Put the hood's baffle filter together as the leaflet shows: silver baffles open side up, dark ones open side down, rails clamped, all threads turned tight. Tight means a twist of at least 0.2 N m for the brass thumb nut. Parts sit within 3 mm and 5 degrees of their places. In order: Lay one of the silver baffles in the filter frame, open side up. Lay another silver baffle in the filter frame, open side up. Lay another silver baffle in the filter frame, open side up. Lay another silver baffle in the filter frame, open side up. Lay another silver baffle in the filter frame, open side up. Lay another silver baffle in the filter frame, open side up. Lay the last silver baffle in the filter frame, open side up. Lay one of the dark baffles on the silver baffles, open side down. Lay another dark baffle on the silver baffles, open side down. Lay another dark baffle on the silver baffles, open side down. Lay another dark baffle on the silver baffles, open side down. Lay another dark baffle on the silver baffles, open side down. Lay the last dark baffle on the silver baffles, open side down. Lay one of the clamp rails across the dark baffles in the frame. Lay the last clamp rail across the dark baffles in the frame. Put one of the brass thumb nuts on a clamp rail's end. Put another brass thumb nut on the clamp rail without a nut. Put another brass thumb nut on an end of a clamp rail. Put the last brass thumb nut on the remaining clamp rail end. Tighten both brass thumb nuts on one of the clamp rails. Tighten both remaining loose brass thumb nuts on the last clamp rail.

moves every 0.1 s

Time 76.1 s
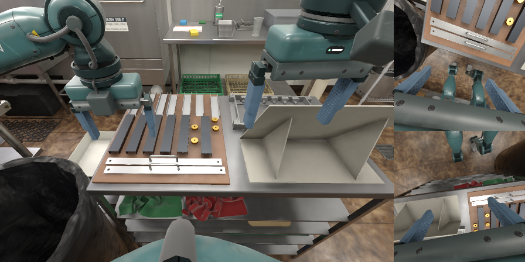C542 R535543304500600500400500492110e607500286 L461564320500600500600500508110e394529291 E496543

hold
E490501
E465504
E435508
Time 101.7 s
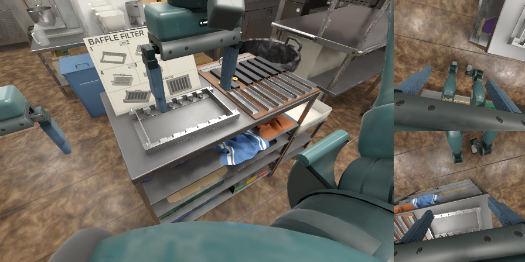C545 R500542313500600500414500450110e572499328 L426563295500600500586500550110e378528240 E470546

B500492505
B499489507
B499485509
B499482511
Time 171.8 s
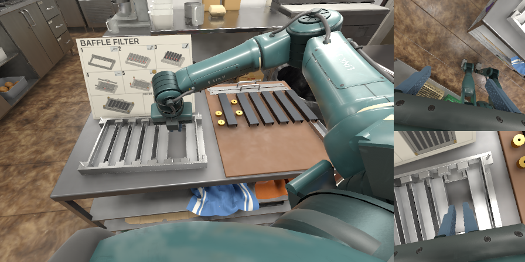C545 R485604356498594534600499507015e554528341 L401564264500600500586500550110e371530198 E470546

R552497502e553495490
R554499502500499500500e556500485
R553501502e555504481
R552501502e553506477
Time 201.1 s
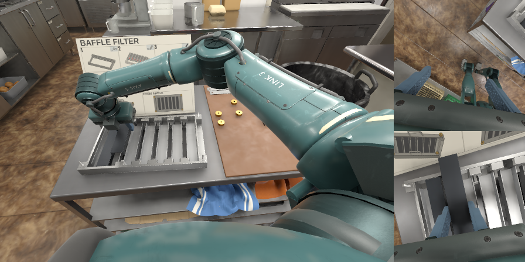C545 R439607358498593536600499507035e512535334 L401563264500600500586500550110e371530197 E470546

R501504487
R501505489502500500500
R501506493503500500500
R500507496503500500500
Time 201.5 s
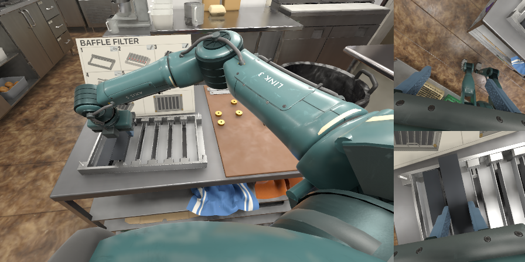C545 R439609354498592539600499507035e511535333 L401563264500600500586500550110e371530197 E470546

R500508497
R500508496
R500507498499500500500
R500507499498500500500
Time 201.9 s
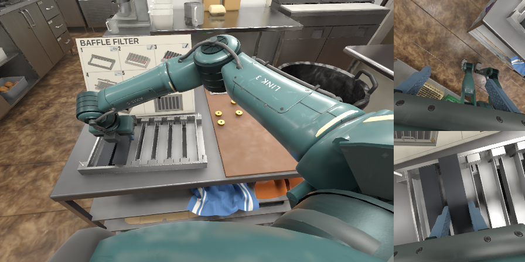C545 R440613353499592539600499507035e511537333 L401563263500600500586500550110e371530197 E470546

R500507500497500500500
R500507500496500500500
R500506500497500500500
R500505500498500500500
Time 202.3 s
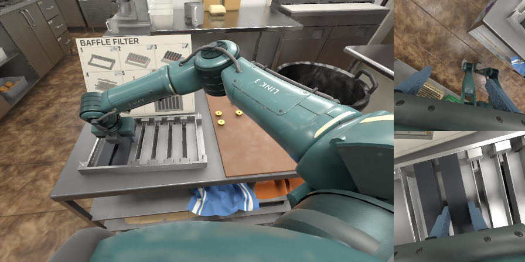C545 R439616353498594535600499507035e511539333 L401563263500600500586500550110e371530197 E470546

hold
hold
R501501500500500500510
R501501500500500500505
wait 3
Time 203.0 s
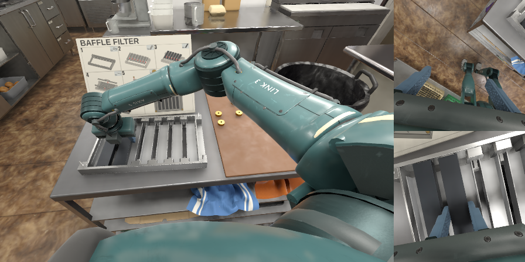C545 R439616353498594534600499507035e511539333 L401563264500600500586500550110e371530198 E470546

hold
R500499501
R499495501
R499489500
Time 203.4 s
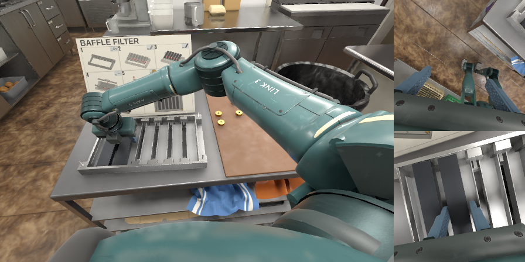C545 R440615353498594534600499507040e511539333 L401563264500600500586500550110e371530197 E470546

R500483500
R502479501500500500506
R508478503
R516480507
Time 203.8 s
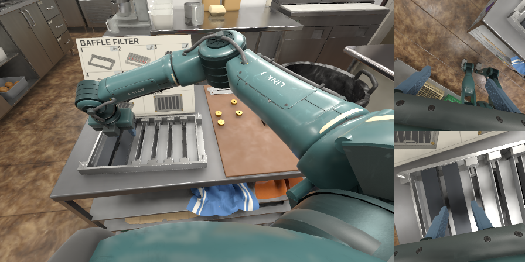C545 R441607354498594535600499507046e514534335 L401563264500600500586500550110e371530198 E470546

R531488514
R543495520
R549499522500499500500e545491512
R549500522
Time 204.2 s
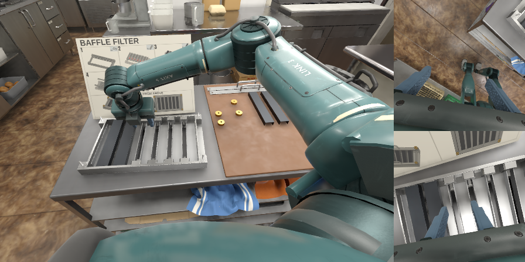C545 R458603361498594535600500508046e530530340 L401563263500600500586500550110e371530197 E470546

R549500521
R549500522
R550501522
R549500522
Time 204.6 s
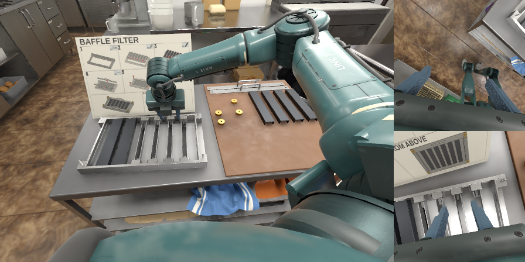C545 R479603370497594535600500508046e551528342 L401562264500600500586500550110e371530198 E470546

R549500522500499499500e542499495
R550500522e542497492
R550500522
R550501522500500500500
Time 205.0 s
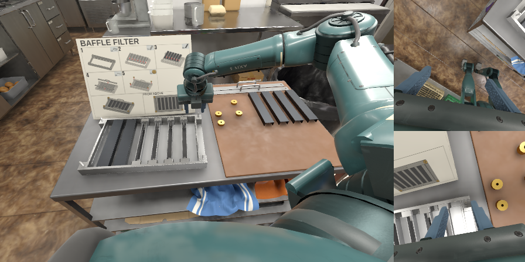C545 R501604380498594534600499509046e570529338 L401564263500600500586500550110e371530197 E470546

R549500522
R549499522
R549499521
R549500521500500500500e525501486
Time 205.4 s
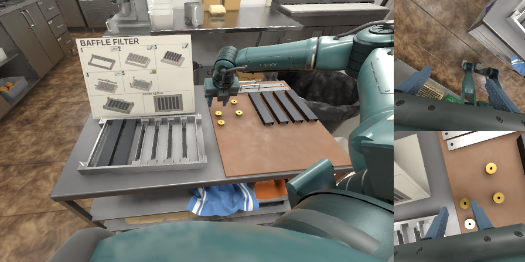C545 R522604389497594534600500509046e585531332 L401564263500600500586500550110e371530197 E470546

R550500522500499500500
R549500522
R550500522
R549500521
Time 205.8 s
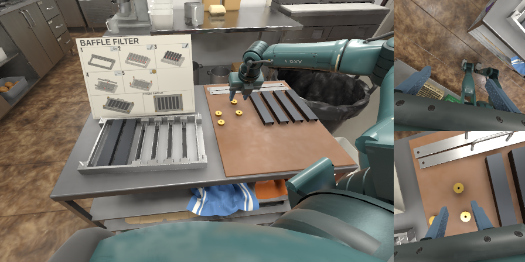C545 R544604399497594534599500510046e594533326 L401563264500600500586500550110e371530197 E470546

R549500521
R547500520
R537500516
R525500511
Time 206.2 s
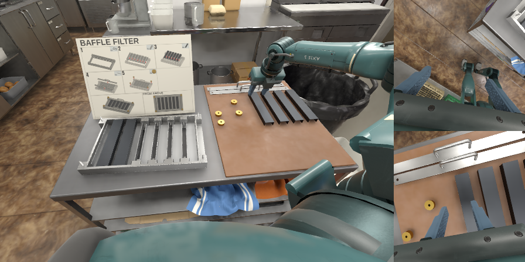C545 R564604407496594534599500510046e598534323 L401563264500600500586500550110e371530197 E470546

R513500506
hold
hold
hold
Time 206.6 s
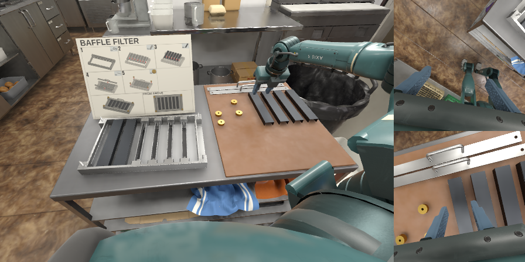C545 R567604409497594534599500510046e598535323 L401563264500600500586500550110e371530197 E470546

R500509491500499500500
R501518483
R502523483
R501524487
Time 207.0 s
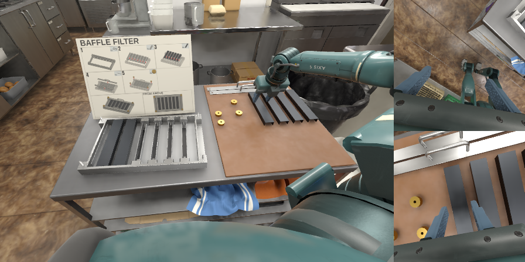C545 R567611403496594534599500511046e601536321 L401563264500600500586500550110e371530198 E470546

R500522493e500501501
R500519497e497501504
R500511500e498500503
R500504500
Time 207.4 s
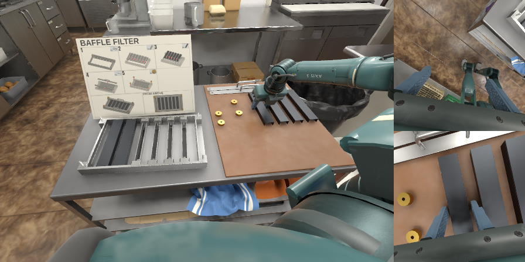C545 R567618401496594534599500511046e600537321 L401563263500600500586500550110e371530197 E470546

hold
R500500500500500500460
R500500500500500500460
R500500500500500500460
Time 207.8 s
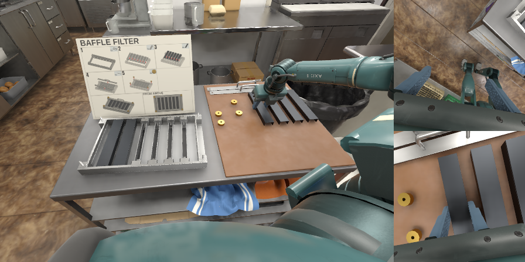C545 R567618401496594534599500511036e600537321 L401563264500600500586500550110e371530197 E470546

hold
R500498500
R500488500
R500476500
R500473500
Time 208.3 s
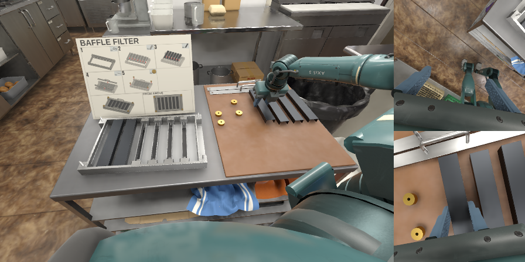C545 R567613401496594534599500511035e601536320 L401563263500600500586500550110e371530197 E470546

R500477500
R500487500
R500496500
hold
hold
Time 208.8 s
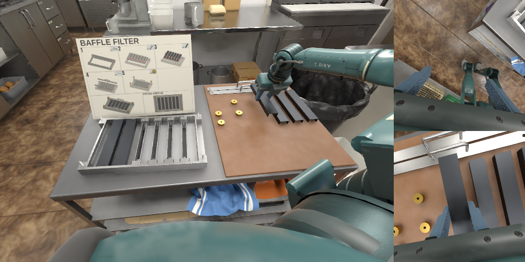C545 R567606401496594534599500511035e603535319 L401563264500600500586500550110e371530197 E470546

R489495494
R477491488
R465490482
R458492478500501500500
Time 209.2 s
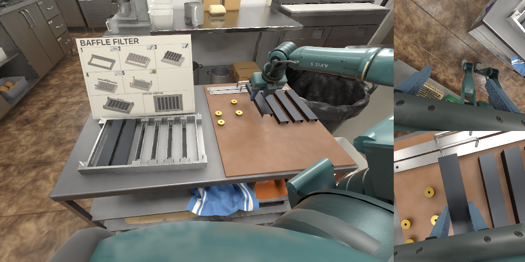C545 R559604397496594534599500511035e603535319 L401563264500600500586500550110e371530198 E470546

R454495476
R453499476e486493512
R452501477
R452499479500501500500
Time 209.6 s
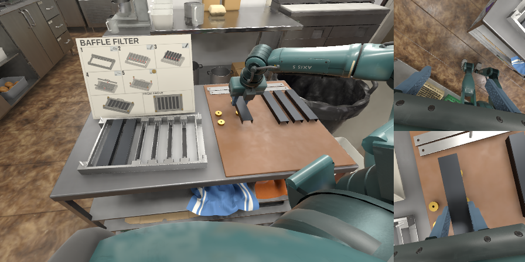C545 R538602387497594535599500510035e597532323 L401563263500600500586500550110e371530198 E470546

R452500479
R451500481
R450501482
R450500483e462493520
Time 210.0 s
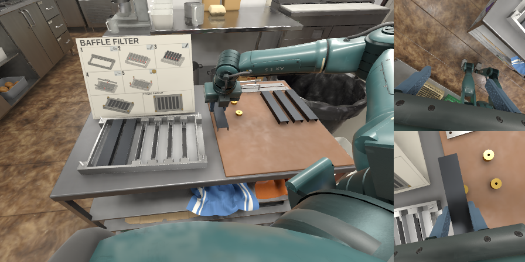C545 R517602378498594535600499509035e585531332 L401563264500600500586500550110e371530198 E470546

R450500485
R449499486
R449500485499501500500
R450500486
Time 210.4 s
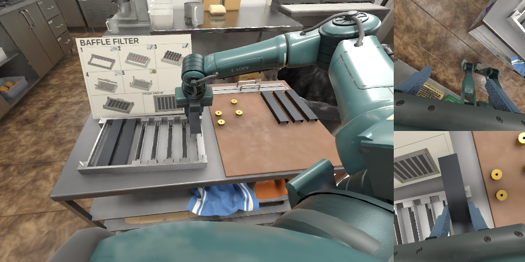C545 R495602372498594534600499508035e566529339 L401563264500600500586500550110e371530198 E470546

R449500486
R450500486e452498505
R448499486
R449499487
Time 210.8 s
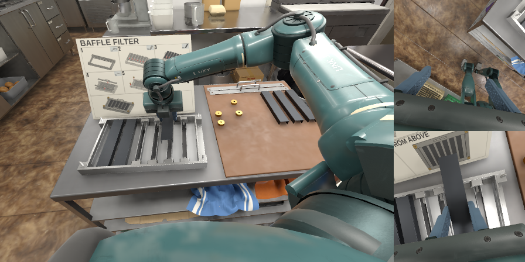C545 R473603366499594534600499508035e545529342 L401564264500600500586500550110e371530197 E470546

R450501487500501501500
R453502487
R466507490
R480512494
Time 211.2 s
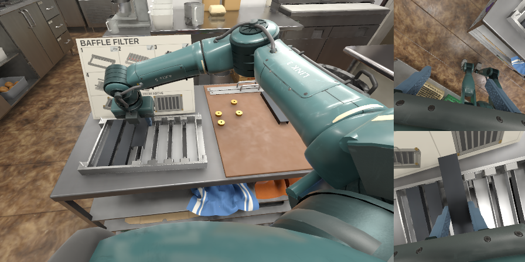C545 R454604361499594534600499507035e526532339 L401564264500600500586500550110e371530198 E470546

R492509498
hold
hold
R501502494501500500500
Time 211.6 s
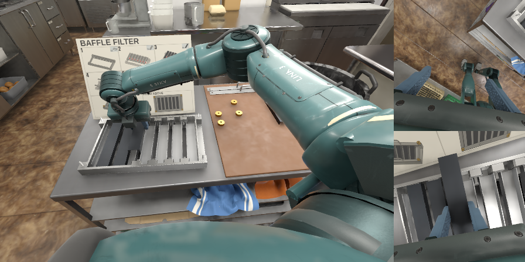C545 R451607360498594534600500507035e524534339 L401564264500600500586500550110e371530197 E470546

R501504488503500500500
R501505487503500500500
R501505490502500500500
R501506493503500500500
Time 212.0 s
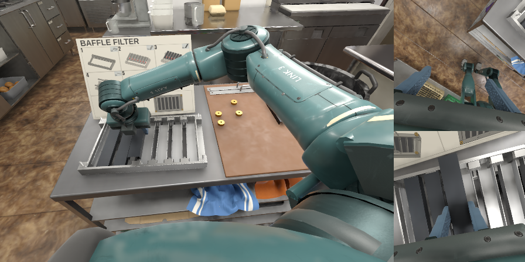C545 R452609355498593538600499507035e524534339 L401564264500600500586500550110e371530197 E470546

R500507496503500500500
R500508496502500500500
R500508497
R500507498499500500500
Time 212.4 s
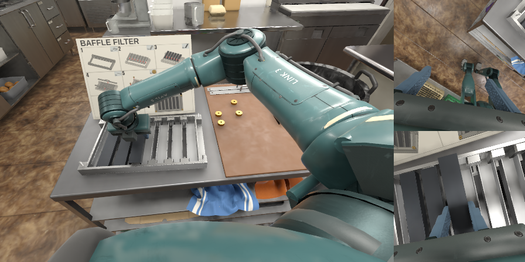C545 R452612354498591541600499507035e523536338 L401564264500600500586500550110e371530197 E470546

R500507500497500500500
R501508500496500500500
R501507501497500500500
R500506501498500500500
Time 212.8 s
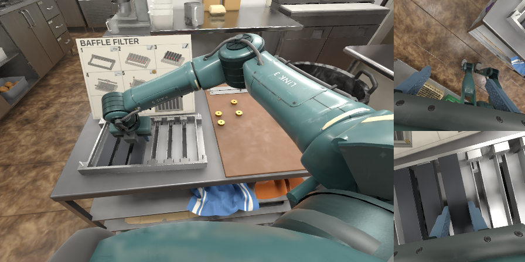C545 R452615354498593536600499507035e523538338 L401564264500600500586500550110e371530197 E470546

R500505500498500500500
hold
R500502500
hold
hold
R500500500
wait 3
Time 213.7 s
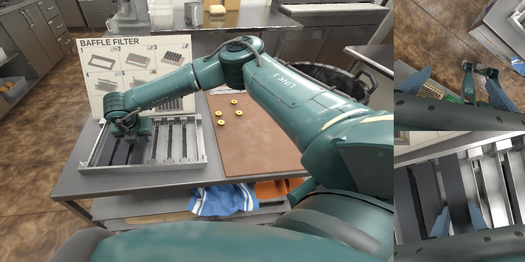C545 R452616354498594535600500507035e523539338 L401564264500600500586500550110e371530197 E470546

R500500500500500500510
R500500500500500500505
hold
hold
R500499500
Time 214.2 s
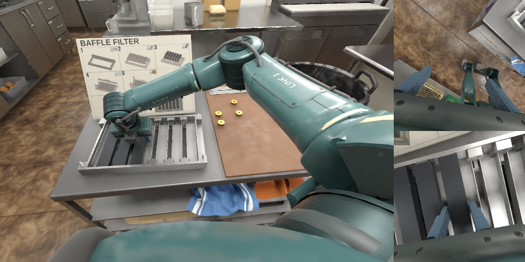C545 R452616354498594535600500507040e523539338 L401564264500600500586500550110e371530197 E470546

R500495500
R500489500
R500483500
R503479501500500500506
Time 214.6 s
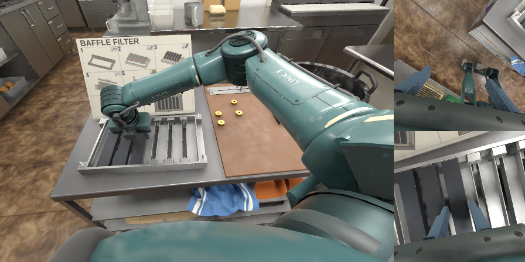C545 R452611354498594535600500507041e524536339 L401564264500600500586500550110e371530197 E470546

R510477505
R521481510
R536489516
R547497520
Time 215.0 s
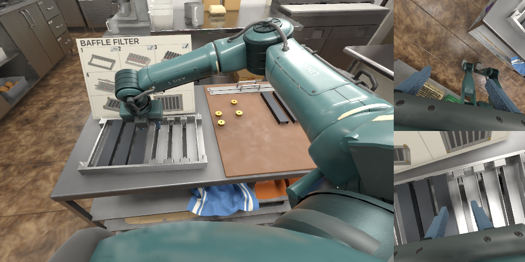C545 R464604359498594535600500507046e534532341 L401564264500600500586500550110e371530197 E470546

R550500522
R550500523499499500500e549494500
R551500523
R551500522500500499500
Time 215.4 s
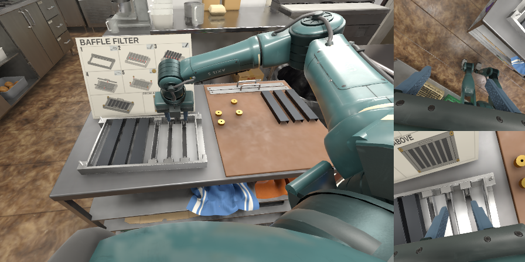C545 R486603369497594534600500508046e556529341 L401563264500600500586500550110e371530198 E470546

R550500522
R550500522
R551500522500499500500
R550500522e538499485
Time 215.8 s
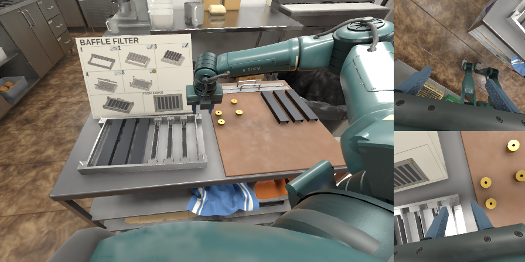C545 R508603378497594534600500509046e575531337 L401563264500600500586500550110e371530198 E470546

R550500522
R550500523
R550500522
R550500522
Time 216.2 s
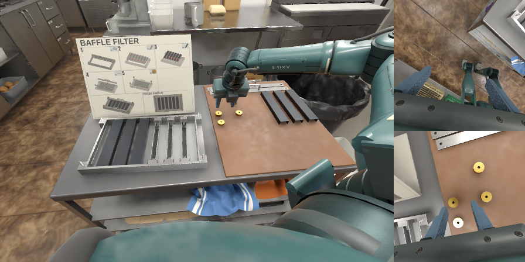C545 R530604388497594534600500509046e590532329 L401563263500600500586500550110e371530197 E470546

R550500522
R551500522500499500500
R551500522
R550500522e511501490
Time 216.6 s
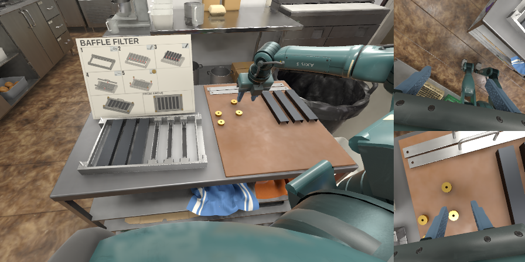C545 R552604397496594534599500510046e598535323 L401563264500600500586500550110e371530197 E470546

R550500522e508499492
R550499522
R550500521
R544500519
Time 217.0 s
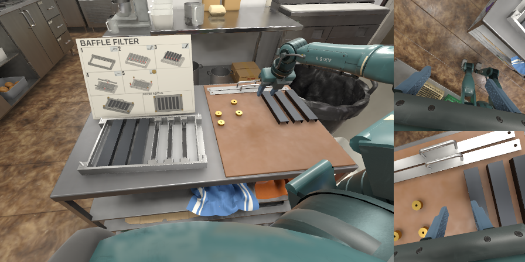C545 R573604407496594534600500510046e601535320 L401564263500600500586500550110e371530197 E470546

R534500515501499499500
R523499510
R511500505
hold
